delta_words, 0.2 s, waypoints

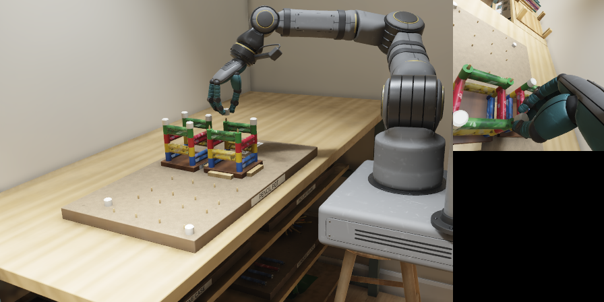R -13 274 1165, 0 100 0, -92 0 -39, 11, tips 13 27 104, 18 51 105, 3 50 105. Base. Camera 1230, -1 31 95, 100 5 0

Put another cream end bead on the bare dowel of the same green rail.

R left 1 down 5 tipnear 1 close 11t500503499i500500500m500497499 B500500500
